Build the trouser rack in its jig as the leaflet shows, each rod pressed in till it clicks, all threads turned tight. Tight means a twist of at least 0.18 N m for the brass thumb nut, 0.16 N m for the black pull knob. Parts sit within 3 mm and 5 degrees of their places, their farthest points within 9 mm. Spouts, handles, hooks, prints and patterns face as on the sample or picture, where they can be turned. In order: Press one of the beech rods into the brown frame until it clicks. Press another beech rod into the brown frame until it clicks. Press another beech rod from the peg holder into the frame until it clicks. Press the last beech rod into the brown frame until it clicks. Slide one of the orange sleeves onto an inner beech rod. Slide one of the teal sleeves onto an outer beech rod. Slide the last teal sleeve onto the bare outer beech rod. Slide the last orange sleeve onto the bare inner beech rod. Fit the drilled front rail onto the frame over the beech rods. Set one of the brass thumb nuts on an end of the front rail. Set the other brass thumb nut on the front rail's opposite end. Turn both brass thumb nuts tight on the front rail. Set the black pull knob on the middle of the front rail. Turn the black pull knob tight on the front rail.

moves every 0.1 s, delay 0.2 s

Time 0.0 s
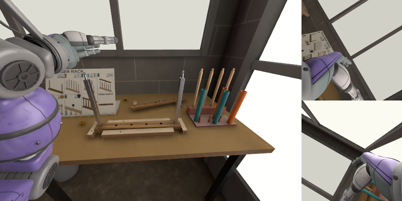C528 R594497291428485568569497573096t515488623i521606624m504606625r487607622e609581231 L463497336567491573574500432096t515512623i521394624m504394625r487393622e421572284 E502528

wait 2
Ri501500500r500489501
Ri502500500m501500500r500458494
Ri502500500m502500500r502437467
Rm502500500r503450448
Rr502479458
Rr501497480
Rr500499493
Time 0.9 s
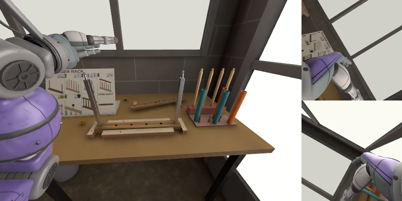C528 R594497291428485568569497573096t515488623i523605624m506606625r490540580e609581231 L463497336567491573574500432096t515512623i521394624m504394625r487393622e421572284 E502528

Rr500500495
R500498500 L500498500e504500501
R500494499e501494495 L500493499e513499501
R500488499e502487492 L500487499e519495501
R500482498e501482491 L500482499e521490499
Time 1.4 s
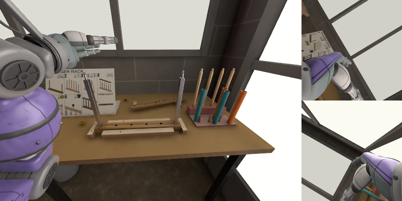C528 R594497291428485568569497573096t515488623i523606624m506606625r490540566e609580231 L463497336567491573574500432096t515512623i521394624m504394625r487393622e424572285 E502528

R500478499e502477492 L500477499e520484499
R500472500501500500500e504472492 L500472499501500500500e521479500
R500473500e505473493 L500473500e518478501
R500476500e503475495 L500476500e515479500
R500478500e501478496 L500478500e512480499
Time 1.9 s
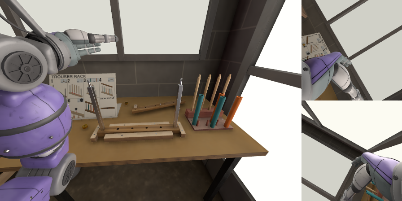C528 R594496293428484567569497573096t515488623i523606624m506606625r490540566e610580230 L463495338567491573574500432096t515512623i521394624m504394625r487393622e432574287 E502528

R500479500e501478497 L500479500e511480498
R500480500e501479497 L500479500e509481498
R500479500e501478497 L500479500e510480498
R500478500e501477497 L500479500e510480498
R500479500e500478497 L500479500e509480497
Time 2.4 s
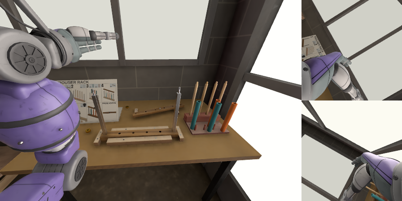C528 R594495296428484567569496573096t515488623i523606624m506606625r490540566e611578230 L463494340567490573574501432096t515512623i521394624m504394625r487393622e439574290 E502528

R500478500e501477497 L500478500e510479498
R500479500e501478498 L500478500e510479498
R500478500e501478498 L500479500e510479498
R500480500e500479498 L500480500e510480497
R500480500e500479497 L500480501e511480497
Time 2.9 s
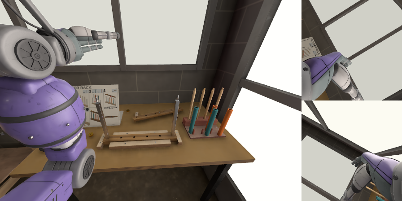C528 R594494298428484567569496573096t515488623i523606624m506606625r490540566e612577231 L463493343567490573574501432096t515512623i521394624m504394625r487393622e444574291 E502528

R500480500e500479497 L500480501e512480496
R500480501e499479497 L500480500e513480495
R500483501e497482497 L500484500e513483492
R500490501499500500500e496488496 L501491501499500500500e513489491
R500496501e497493497 L501497502e513495494
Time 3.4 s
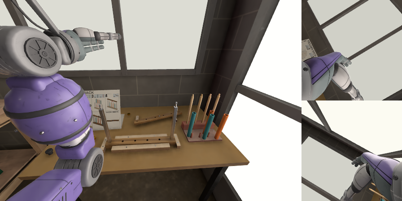C528 R595495301428484567569496573096t515488623i523606624m506606625r490540566e612577232 L463494346567490573574501432096t515512623i521394624m504394625r487393622e451575291 E502528

L500501502e509499498
hold
R500498500
hold
hold
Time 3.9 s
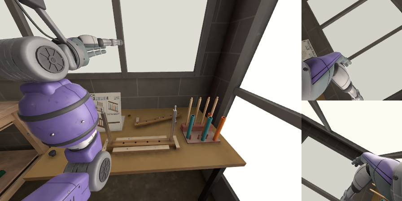C528 R595498303428485568569497573096t515488623i523606624m506606625r490540566e611579233 L463497348567491573574500432096t515512623i521394624m504394625r487393622e455578291 E502528

B502503502
B508510505
B514518509
B519525512
B523530515
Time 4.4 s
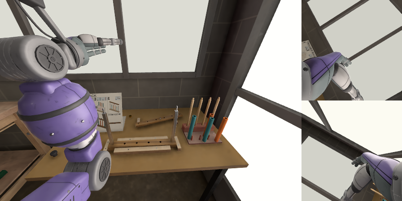C528 R595497303428484567569497573096t515488623i523606624m506606625r490540566e611579233 L463497348567491573574500432096t515512623i521394624m504394625r487393622e455578291 E502528

B525533516
B526534517
B524531516
B521527513
B516521510
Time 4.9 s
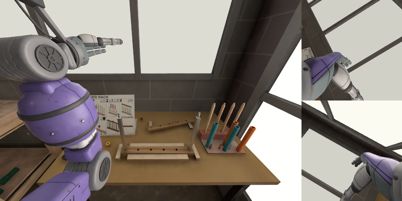C528 R595497303428485568569497573096t515488623i523606624m506606625r490540566e613579231 L463497348567491573574500432096t515512623i521394624m504394625r487393622e457577290 E502528

B510513506
hold
hold
hold
hold
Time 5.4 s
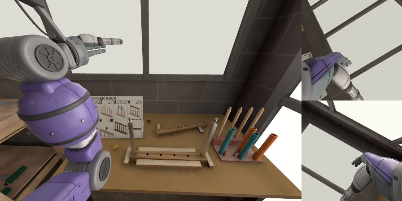C528 R595497303428485568569497573096t515488623i523606624m506606625r490540566e612579233 L463497348568491573573500432096t515512623i521394624m504394625r487393622e455577291 E502528

hold
hold
hold
hold
E488505
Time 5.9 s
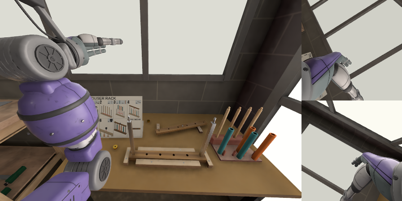C528 R595497303428485568569497573096t515488623i523606624m506606625r490540566e611579233 L463497348567491573574500432096t515512623i521394624m504394625r487393622e455577291 E502528

E462516
E430529
E406539
E401541
E419534
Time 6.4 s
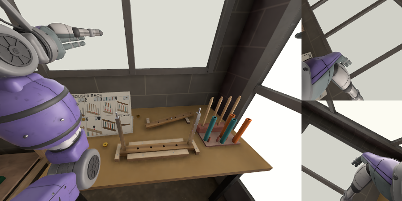C533 R576495323415485550551497586096t515488623i523606624m506606625r490540566e608577258 L438495338550491586587500450096t515512623i521394624m504394625r487393622e442575281 E489533

hold
hold
hold
hold
hold
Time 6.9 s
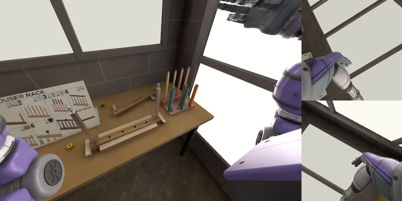C540 R547493342404485525525497597096t515488623i523606624m506606625r490540566e595575288 L410493318524491597597500476096t515512623i521394624m504394625r487393622e430573264 E473540

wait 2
R503506505499500498500t500504501i500493501m500496500
R506512511498501496500t500510501i500487501m500490500
R509519517497501493500t500511501i500486501m500488500
R511525522497501491500t500512500i501489500m500488500
R514531528496501488500t500512500i501489500m500488500
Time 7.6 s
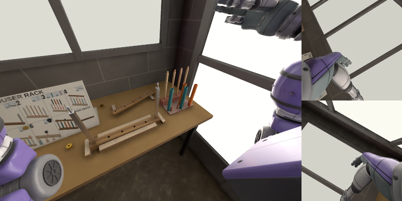C540 R548496345404489525526498597087t515495624i523595626m506599625r490540566e595575287 L410493318524491597597500476096t515512623i521394624m504394625r487393622e430573264 E473540

R516535532495502487500t500512500i500489500m500488500
R516537533495502486500t500513500i500489500m500488500
R515538533495502486500t500511500i500489500m500488500
R514538533495502486500t500510500i500495500m500490500
R514538534495503486500t500502500i500496500m500495500
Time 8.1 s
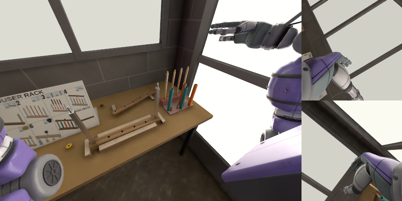C540 R556514360405512527527499596050t515514624i524577626m506580625r490540566e598574285 L410493318524491597597500476096t515512623i521394624m504394625r487393622e430573264 E473540

R514538534495503486500t500502500m500497500
R513540534495502486500t500499500m500499500
R512539533495502486500t500509499i499495499m500495499r500500498
R512539534495503486500t500502500i500499500m500499500r500501500
R512539534495503486500t500506499i500497499m500497499r500500499
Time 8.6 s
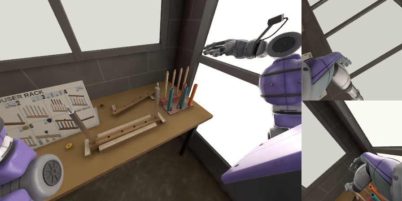C540 R562534376411535528530500595038t515519624i524572626m506572625r490540566e600570285 L410493318524491597597500476096t515512623i521394624m504394625r487393622e430573264 E473540

R512539534495502486500t500498500i500502500m500502500r500500501
R512540534495502486500i500502500
R511540534495503485500
R510539534495503486500
R509539535495503486500
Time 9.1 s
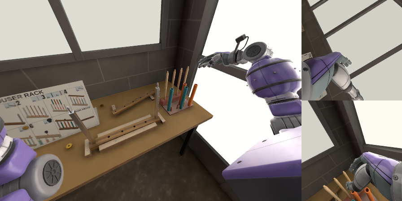C540 R569555394424559526533501594033t515523624i523570625m506571625r490540566e601562291 L410493318524491597597500476096t515512623i521394624m504394625r487393622e430573264 E473540

R506539536495503486500
R502537535496503486500
R497533532496502487500
R493527528496502488500
R491518521498501491500
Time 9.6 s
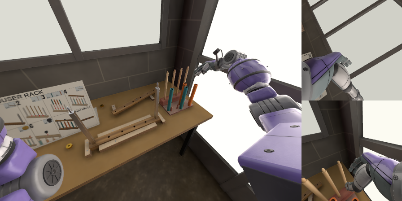C540 R574579413444580522537501593034t515522624i524571625m506571625r490540566e586557308 L410493318524491597597500476096t515512623i521394624m504394625r487393622e430573264 E473540

R491510514499501494500
R494504507
R497500503
hold
hold
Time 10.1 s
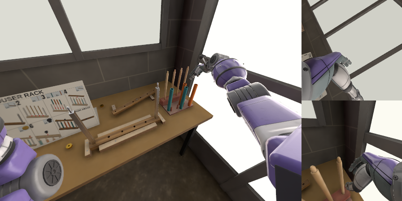C540 R572586420454587519539500592034t515522624i524571625m506571625r490540566e577554314 L410493318524491597597500476096t515512623i521394624m504394625r487393622e430573264 E473540

hold
R493507503
R487513505t500502500i500498500m500498500
R484515506t500504500i500496500m500496500
R486512505i500496500
R488510504t500504500i500496500m500496500
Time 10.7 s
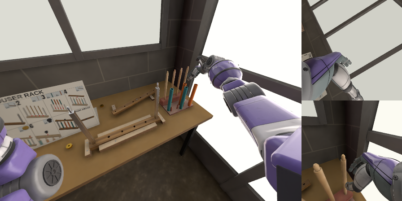C540 R568590422454586520539500592032t515523624i524570625m506570625r490540566e575554315 L410493318524491597597500476096t515512623i521394624m504394625r487393622e430573264 E473540

R490507504i500497500m500496500
Rt500503500
R498501501m500499500r500500499
Rt499500500r501500500
Rt500503500i500496500m500496500r501500500
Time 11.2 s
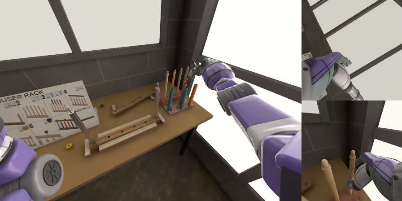C540 R563593423454586520539500592021t515529624i524565625m506564625r490540566e570555317 L410493318524491597597500476096t515512623i521394624m504394625r487393622e430573264 E473540

Rt500504500r500500501
Ri500495500m500496500r499500500
Rt500503500i500495500m500496500
Rt500503500i500495500m500496500
Rt500503500i500495500m500496500
Rt500499500i500495500m500501500
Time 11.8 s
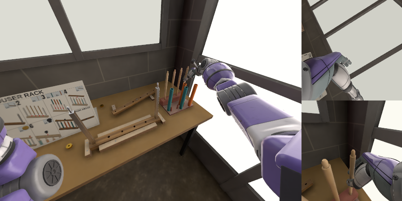C540 R563593424454586520539500592012t515532624i524559625m506560625r490540566e570555317 L410493318524491597597500476096t515512623i521394624m504394625r487393622e430573264 E473540

Ri500495500
Rt500503499i500499499m500498499
Rt500508499i499499499m500495499r500500498
Rt500506499i499501499m500496499r500500497
Rt500504499i500499500m500497499
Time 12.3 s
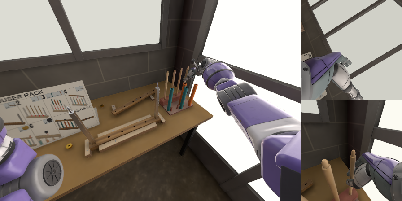C540 R563593423454586520539500592008t515533624i524553625m506558625r490540566e570555317 L410493318524491597597500476096t515512623i521394624m504394625r487393622e430573264 E473540

Rr500500497
Rr500501498
Rt500505499r500501498
R501496500r500501498
R501488500
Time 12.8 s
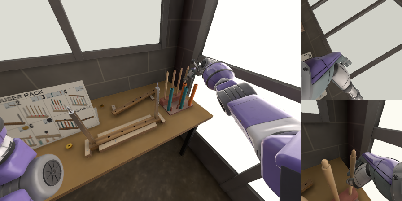C540 R563593424454586520539500592007t516533624i524553625m506558625r490541562e570555317 L410493318524491597597500476096t515512623i521394624m504394625r487393622e430573264 E473540

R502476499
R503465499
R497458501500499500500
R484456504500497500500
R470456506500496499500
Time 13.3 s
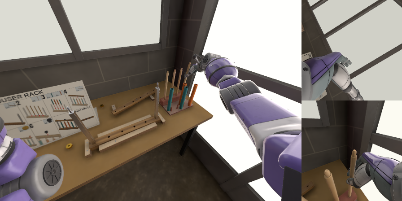C540 R564584423454586520539500592007t516534624i524553625m506558626r490542560e572552317 L410493318524491597597500476096t515512623i521394624m504394625r487393622e430573264 E473540

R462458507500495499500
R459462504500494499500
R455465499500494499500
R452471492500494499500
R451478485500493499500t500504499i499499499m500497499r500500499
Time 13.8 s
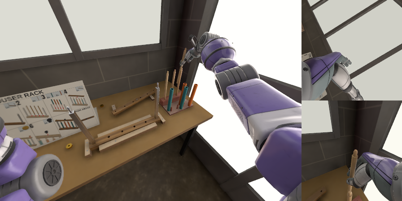C540 R550563426453587516532499595007t516534624i524553625m506558626r490542560e564540322 L410493318524491597597500476096t515512623i521394624m504394625r487393622e430573264 E473540

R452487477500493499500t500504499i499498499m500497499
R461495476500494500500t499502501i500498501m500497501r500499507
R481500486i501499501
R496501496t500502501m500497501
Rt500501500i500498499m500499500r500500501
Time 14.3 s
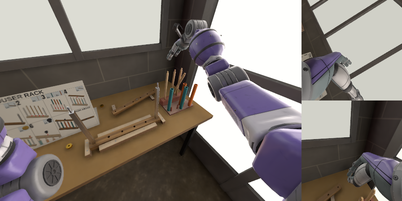C540 R526553417454588512522498598000t515540623i523552625m506553624r490541561e560545322 L410493318524491597597500476096t515512623i521394624m504394625r487393622e430573264 E473540

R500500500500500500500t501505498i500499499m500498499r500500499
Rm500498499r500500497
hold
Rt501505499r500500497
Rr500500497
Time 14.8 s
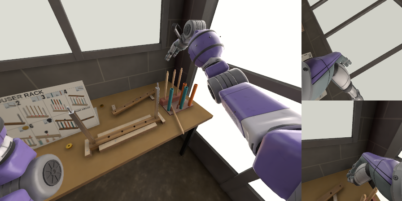C540 R524553416453588511521498598000t515540624i523547625m506550625r490540564e560546322 L410493318524491597597500476096t515512623i521394624m504394625r487393622e430573264 E473540

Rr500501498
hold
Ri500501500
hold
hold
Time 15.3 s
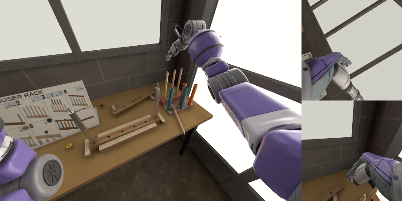C540 R524553416453588511521498598000t514540625i523547625m506550625r490541561e560546322 L410493318524491597597500476096t515512623i521394624m504394625r487393622e430573264 E473540

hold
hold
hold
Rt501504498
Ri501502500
